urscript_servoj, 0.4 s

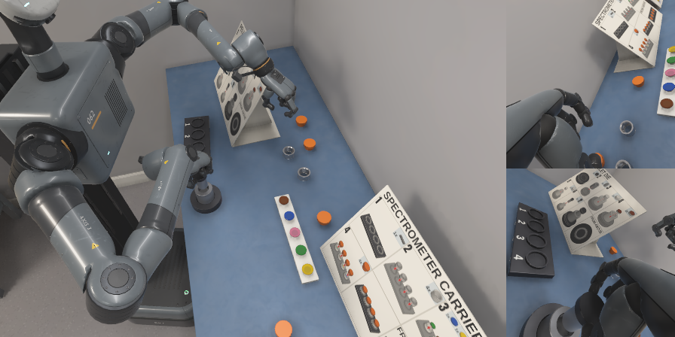R joints 57 60 -76 138 -139 51 -141, 311 15 935, 6 3 -100, 50 86 6, 22, tips 15 20 108, 26 72 109, 6 45 64, -13 42 57. L joints 40 79 -45 128 59 -56 40, 551 198 1035, 0 0 -100, -92 40 0, 22, tips 18 -19 108, 26 -73 109, 6 -44 75, -13 -40 67. Torso joints 710. Camera 562 -609 1768, -9 62 -78, 100 7 -6
servoj([0.9867, 1.0558, -1.3200, 2.4050, -2.4287, 0.8898, -2.4570]) # right
rq_move(196) # right
set_thumb([0.015, 0.020, 0.108]) # right
set_index([0.026, 0.072, 0.109]) # right
set_middle([0.006, 0.045, 0.064]) # right
set_ring([-0.013, 0.042, 0.057]) # right
servoj([0.6903, 1.3867, -0.7936, 2.2287, 1.0258, -0.9825, 0.6951]) # left
rq_move(195) # left
set_thumb([0.018, -0.019, 0.108]) # left
set_index([0.026, -0.073, 0.109]) # left
set_middle([0.006, -0.044, 0.075]) # left
set_ring([-0.013, -0.040, 0.067]) # left
set_torso([0.710])

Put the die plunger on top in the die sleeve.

servoj([0.9879, 1.0300, -1.3350, 2.3843, -2.4346, 0.9129, -2.4621]) # right
rq_move(237) # right
set_thumb([0.019, 0.037, 0.102]) # right
set_index([0.025, 0.057, 0.102]) # right
set_ring([-0.013, 0.041, 0.057]) # right
servoj([0.6894, 1.3869, -0.7938, 2.2286, 1.0252, -0.9816, 0.6950]) # left
set_thumb([0.018, -0.020, 0.108]) # left
set_index([0.027, -0.073, 0.109]) # left
set_middle([0.006, -0.043, 0.074]) # left
